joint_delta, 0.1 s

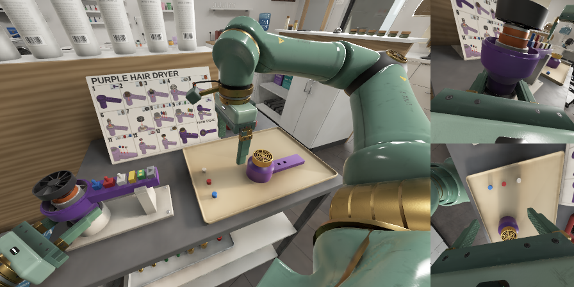R joints 141 69 -104 128 -108 120 -51, 394 -291 160, 0 1 -100, 93 -36 -1, 104. L joints 42 41 -42 115 102 -29 145, 532 43 66, 40 -91 -8, -92 -40 0, 53. Torso joints 205. Base. Head -42 39. Camera 191 -58 409, 58 -52 -62, -67 -75 0

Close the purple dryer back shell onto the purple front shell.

R531603464520429568387500 L503502497499497496504491 B500500500 E501500
